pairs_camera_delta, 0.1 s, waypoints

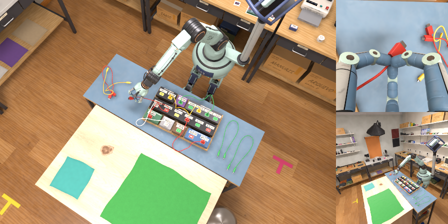R -223 -95 1691, -55 45 70, -40 -88 26, 1, tips 0 -10 132, 5 3 130, -8 6 132. Base. Camera 1626, 2 -38 -92

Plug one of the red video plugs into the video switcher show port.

position x=+25 y=-1 z=-26 rotation rx=-12.1 ry=+10.3 rz=+7.6 grip=-1 thumb thumb_x=+0 thumb_y=+7 thumb_z=-5 index index_x=-7 index_y=-4 index_z=-5 middle middle_x=+9 middle_y=-6 middle_z=-6 | base forward=+0 left=+0 turn_left=+0.0
